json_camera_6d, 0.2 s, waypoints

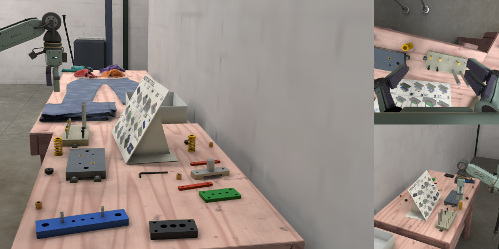R -496 -134 1564, -4 97 25, -40 -24 88, 120. Base. Camera 497, 4 -97 -25
{"arm": {"position": [-0.496, -0.134, 1.564], "rotation": [-0.914, 0.070, -0.399, -0.403, -0.244, 0.882], "gripper": 0.120}, "base": [0.000, 0.000, 0.000]}

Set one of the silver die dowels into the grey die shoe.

{"arm": {"position": [-0.495, -0.140, 1.582], "rotation": [-0.918, 0.068, -0.391, -0.395, -0.245, 0.885], "gripper": 0.080}, "base": [0.000, 0.000, 0.000]}
